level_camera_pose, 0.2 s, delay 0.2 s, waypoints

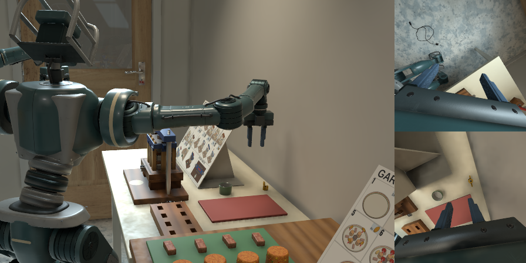R 233 466 1613, 1 100 -1, 99 -1 12, 36. L -582 351 1854, 0 100 0, 60 0 80, 98. Base. Camera 658, 1 26 97, 100 -3 0
R558616653501600499599499512036 L355588713500600500560500580098 B500500500

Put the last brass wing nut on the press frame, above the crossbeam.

R567635655501600500599499516036 L355588713500600501560499580098
